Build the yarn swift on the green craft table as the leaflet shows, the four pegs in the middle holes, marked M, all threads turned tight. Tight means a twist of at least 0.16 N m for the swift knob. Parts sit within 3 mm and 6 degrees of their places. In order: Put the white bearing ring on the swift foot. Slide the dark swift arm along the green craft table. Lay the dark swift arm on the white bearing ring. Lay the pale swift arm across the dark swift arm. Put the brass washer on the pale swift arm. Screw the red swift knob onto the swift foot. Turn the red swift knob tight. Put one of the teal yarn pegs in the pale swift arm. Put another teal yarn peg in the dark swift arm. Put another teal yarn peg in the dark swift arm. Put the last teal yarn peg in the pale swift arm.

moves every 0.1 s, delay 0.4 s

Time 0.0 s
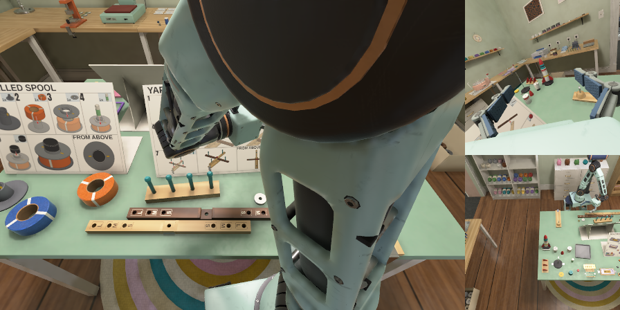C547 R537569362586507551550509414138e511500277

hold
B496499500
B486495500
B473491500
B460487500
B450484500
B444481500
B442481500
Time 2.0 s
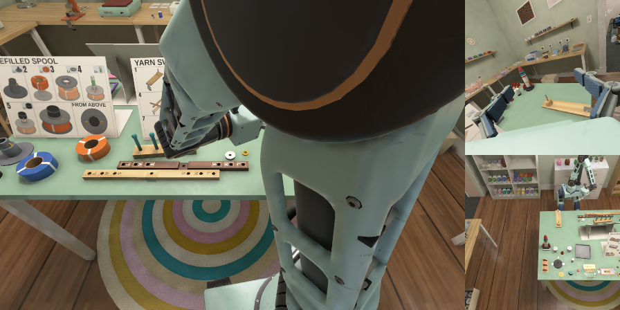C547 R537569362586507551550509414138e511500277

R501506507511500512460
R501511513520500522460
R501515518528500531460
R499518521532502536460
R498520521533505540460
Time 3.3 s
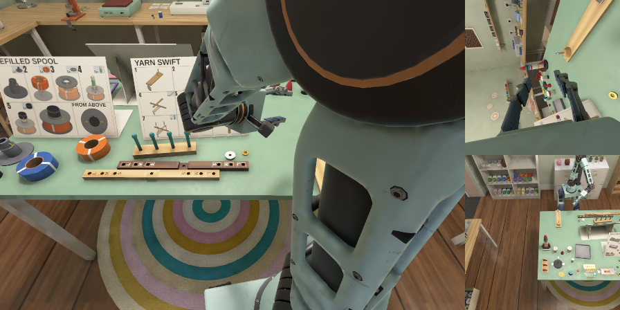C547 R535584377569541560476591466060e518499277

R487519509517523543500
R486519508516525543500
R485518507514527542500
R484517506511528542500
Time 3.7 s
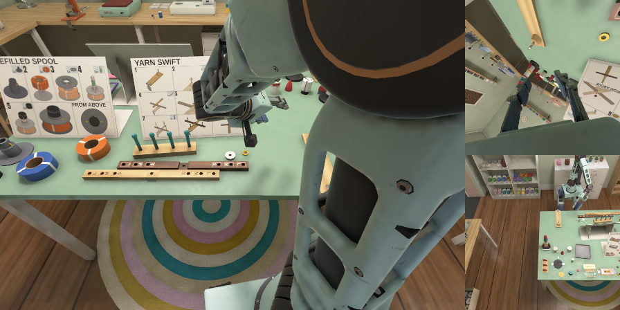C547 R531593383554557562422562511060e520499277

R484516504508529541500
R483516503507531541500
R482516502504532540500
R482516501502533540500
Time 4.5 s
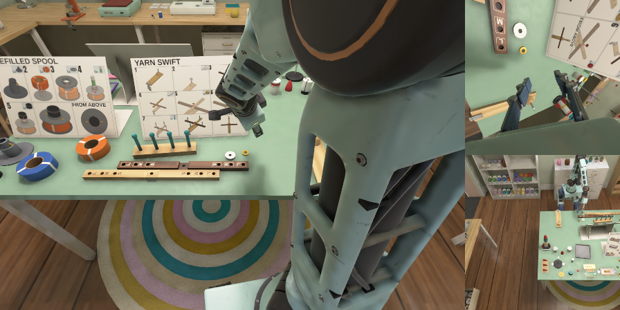C547 R518608389518581556462453580060e519499281

R481511496489536534500
R482511495488533531500
R486516496490525524500
R491523497493517517500e496506518
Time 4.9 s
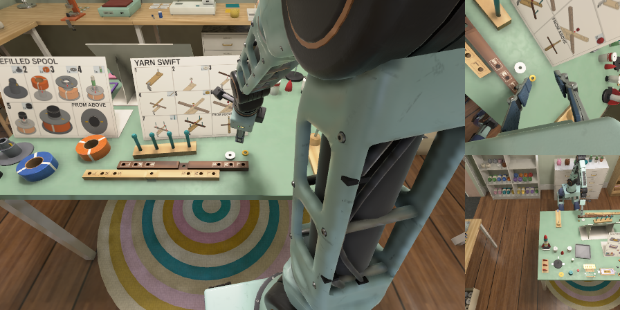C547 R510614388498587550536454581060e520500285

R495527498496508509500e496507520
R498527499499503503500
R500519500
R500510499
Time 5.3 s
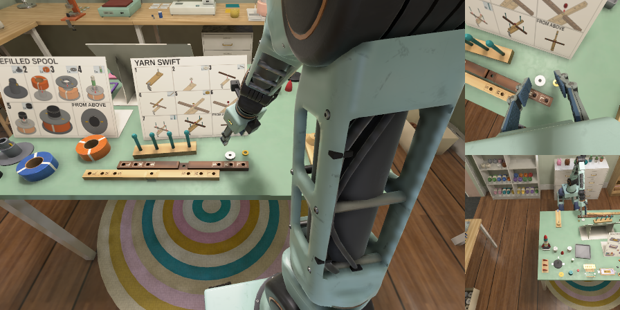C547 R503620387480589542583492556060e520501291

R500504499
hold
hold
hold
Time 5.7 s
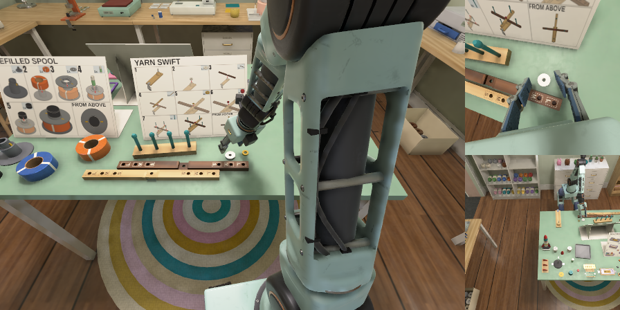C547 R502630387477588541587500549060e519504299

hold
hold
hold
R500500501
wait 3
R499501500500500500490
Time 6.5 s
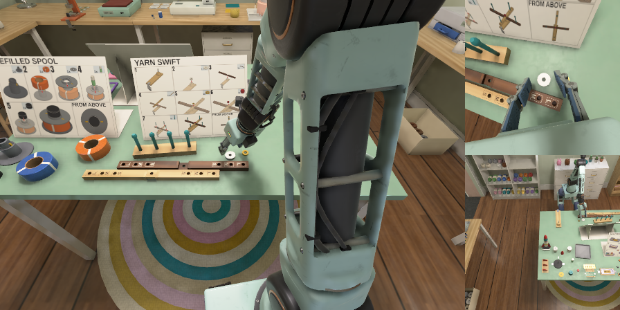C547 R502631386477588541587500549060e520504299

R499502501
R499503503
R498503504
R498503503
R498504502
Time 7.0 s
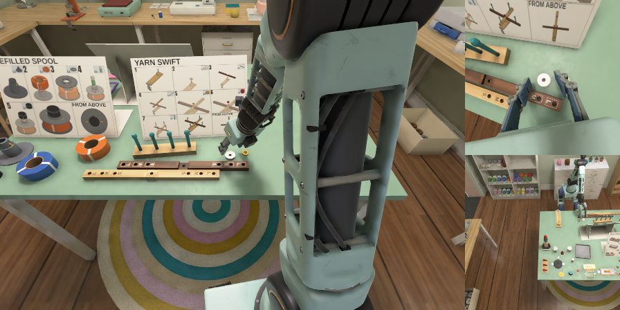C547 R502631387477588541587500549059e519504300

R499505502
R500505501
R500504500
R500505500
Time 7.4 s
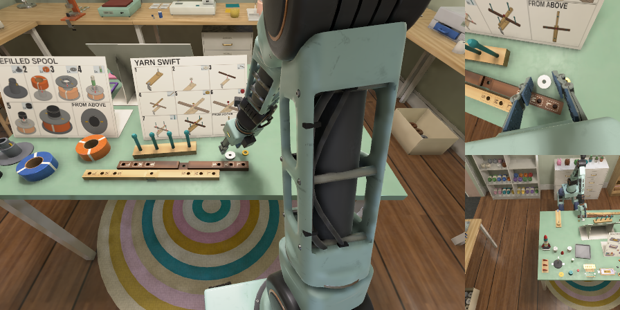C547 R501633388477588541587500549050e519505301

R500506500
R500506500
R500505500
R500505500
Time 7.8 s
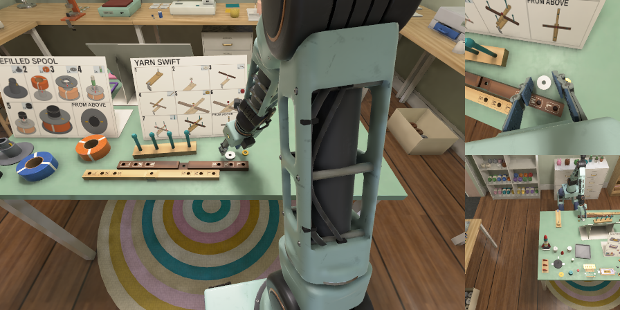C547 R501635388477588541587500549050e519506303

R500505500
R500505500
R500505500
R500505500
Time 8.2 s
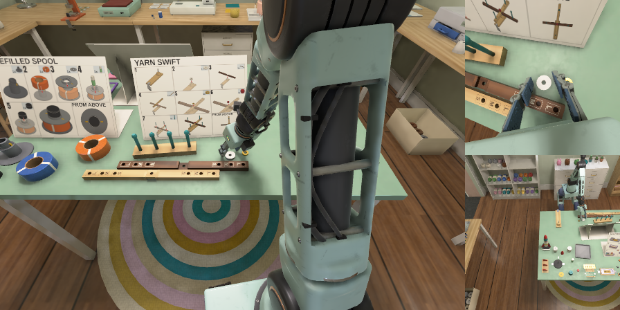C547 R501637389477588541587500550050e520507305

R499505499
R500506500
R501506500
R500500500
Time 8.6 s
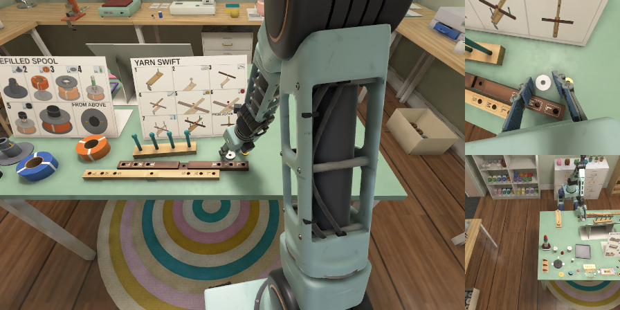C547 R501639389477588541587500549050e520508307

hold
hold
hold
hold
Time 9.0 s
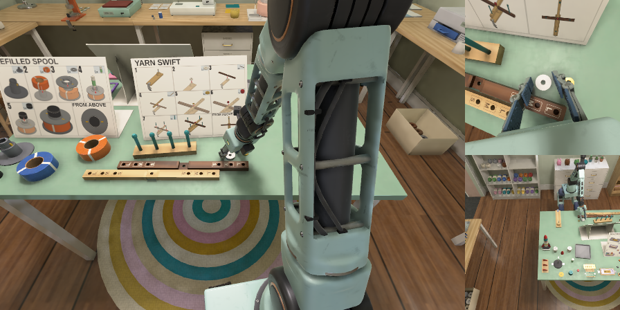C547 R501640389477588541587500550051e522508309

hold
R500500501
R500499501500500501476
hold
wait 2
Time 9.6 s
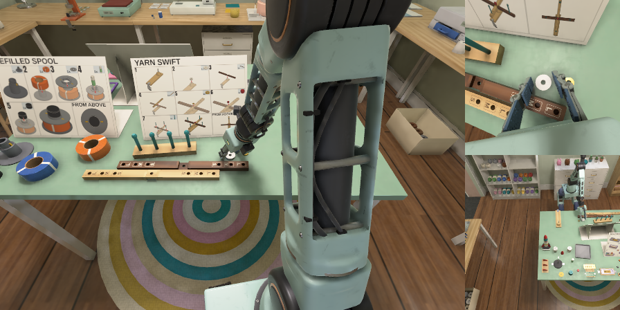C547 R501640388477588541587500549050e521508308

hold
hold
hold
hold
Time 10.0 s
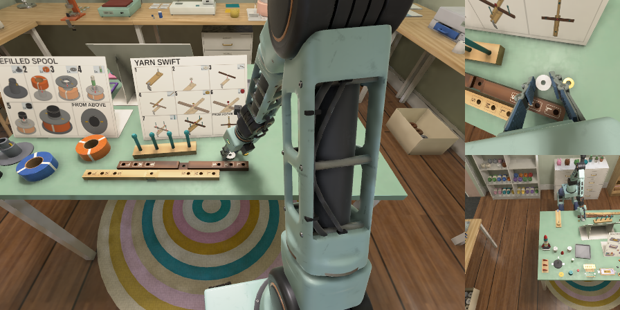C547 R501640389476588541587500549037e521508308

R500494500
R500487500
R502477500
R504470500
R515469501499501499500
R527475503499502499500
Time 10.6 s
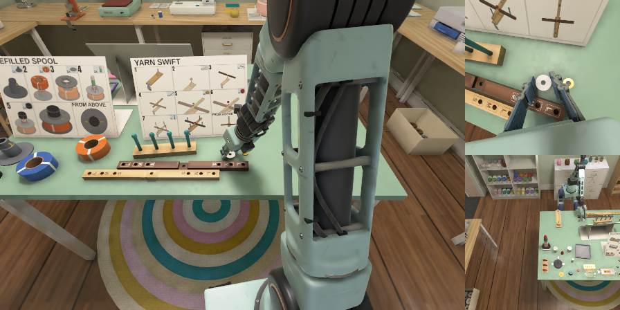C547 R501638389476588541587500550037e521508307

R541482505500502500500
R551489505500503500500
R555492505500503500500
R555492504500503500500
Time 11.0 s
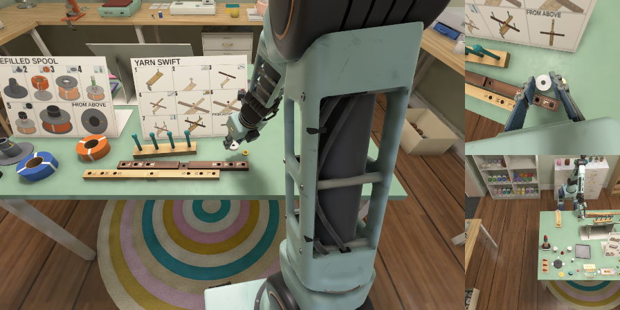C547 R505626389477588541587500549037e520504299

R556493504500503500500
R556493504500503499500
R555493504500503499500
R555492503500503499500
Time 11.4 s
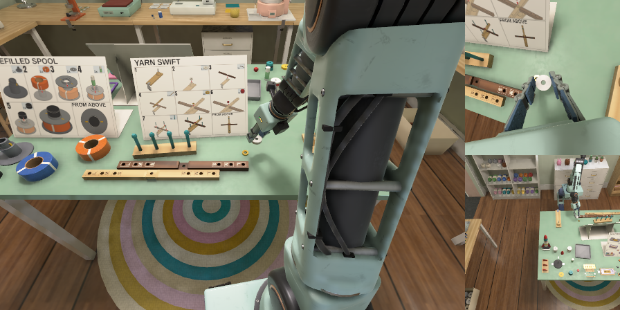C547 R527621391478588542589500545037e525503296

R556492503500503500500
R555492504500504500500
R554491506501504500500
R549492506501504499500
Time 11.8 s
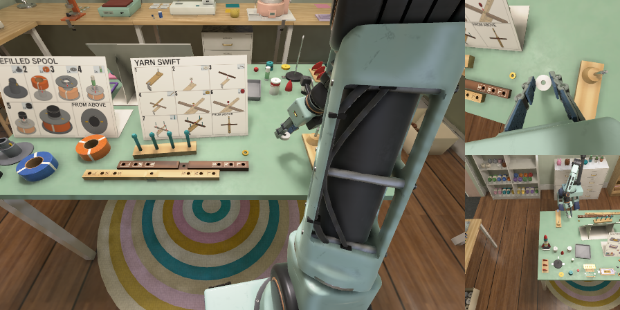C547 R551618392481588543591500541037e531504299

R541496506500503499500
R529501505500502500500
R515503504
R506503502
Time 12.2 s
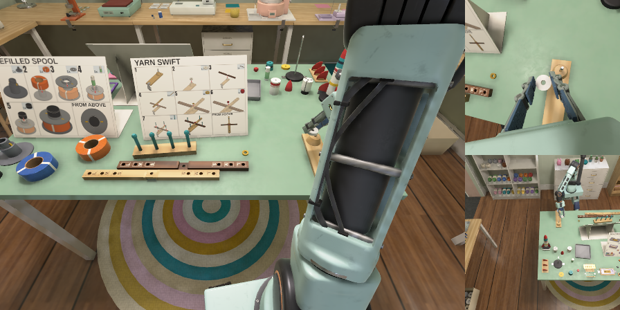C547 R574614393482588544593500537037e537506305

hold
R500502500500501500500
hold
hold
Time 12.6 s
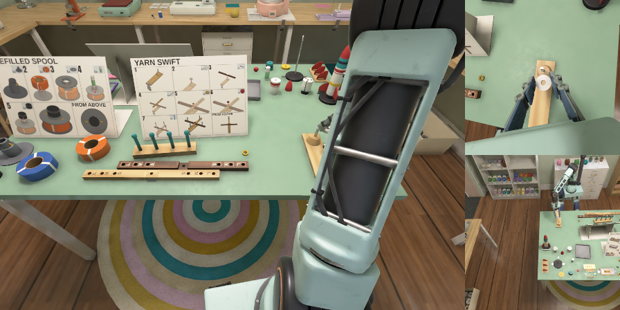C547 R585614395484588544594500534037e542510310

hold
R498500505
R496501512
R493502519
R492502522
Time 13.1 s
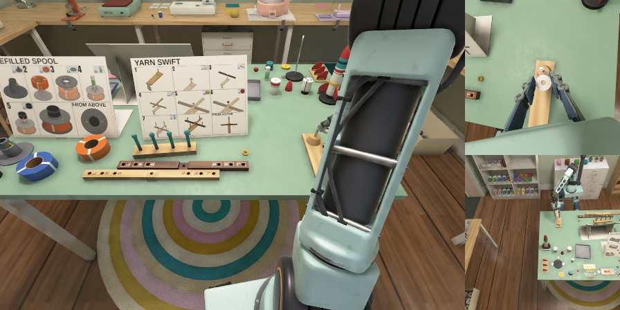C547 R585615395484588544594500534037e542510311

R494502517
R498502509
R500501503
hold
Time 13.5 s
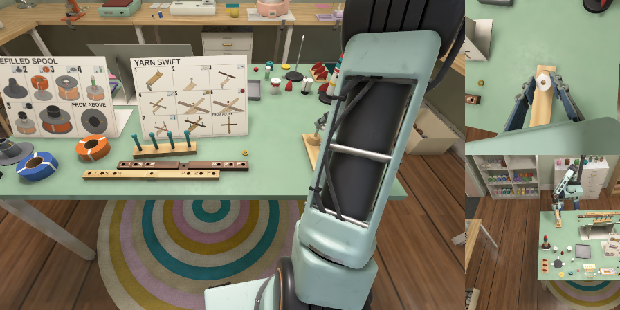C547 R583615401484588544594500534037e542512314

R500501500
hold
hold
hold
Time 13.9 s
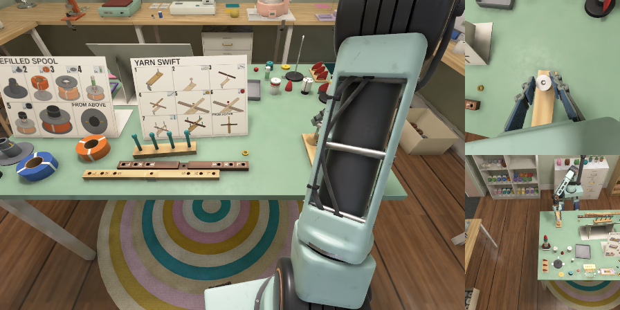C547 R582616405484588544594500534037e541513316

hold
hold
R500500499
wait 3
R500501500
R500502500
R500504500
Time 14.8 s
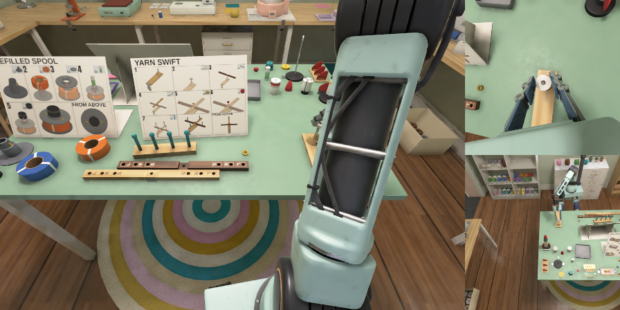C547 R582616405484588544594500534037e541513316

R500505500
R500506500
R500506500
R500505500
R500505500
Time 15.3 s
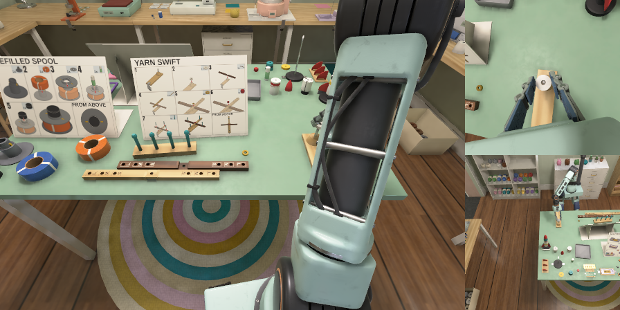C547 R582617405484588544594500534037e541514317

R500505500
R500506500
R500506500
R500506500
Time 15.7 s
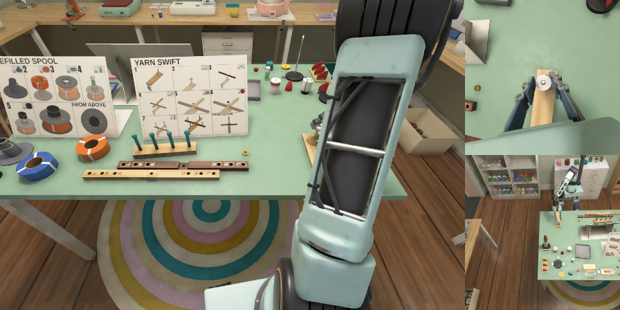C547 R582620405484588544594500534037e542514318

R500507499
R501506499
R501506499
R501506499
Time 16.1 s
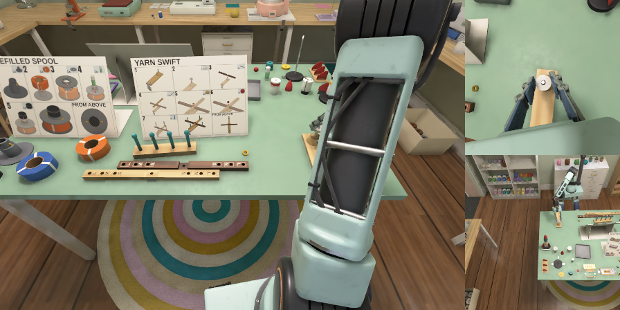C547 R582622405484588545594500534037e542515319

R501506499
R501505499
R501506499
R501506499
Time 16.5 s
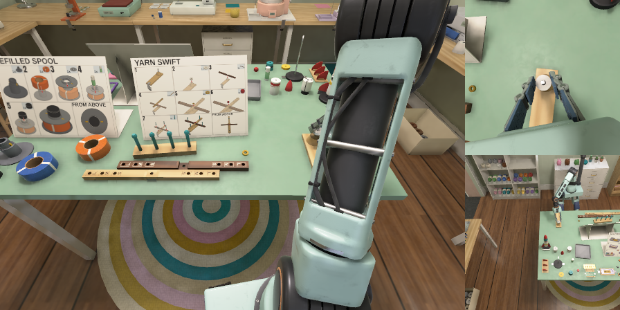C547 R582625405484588545594500534037e543516319

R501506499
R501506499
R501506499
R501506499
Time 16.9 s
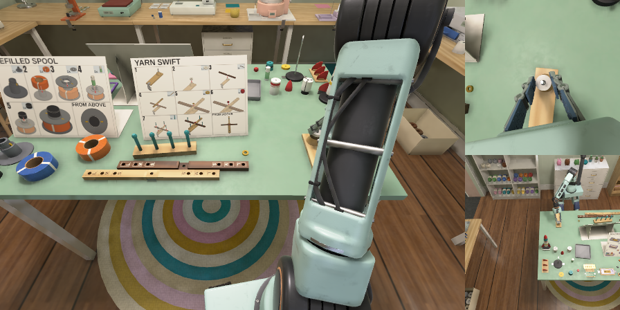C547 R582627405484588544594500534037e544517320

R501506499
R501505499
R500500500500500500500
hold
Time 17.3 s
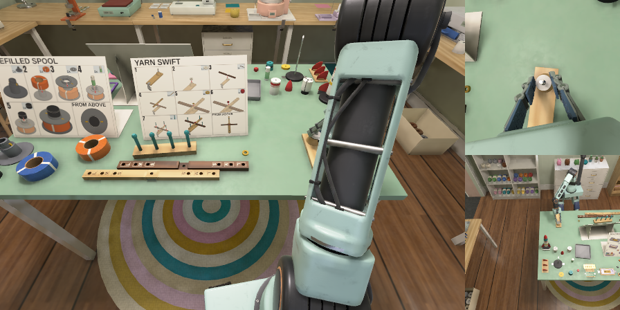C547 R582630405484588544594500534037e544518321

hold
hold
hold
hold
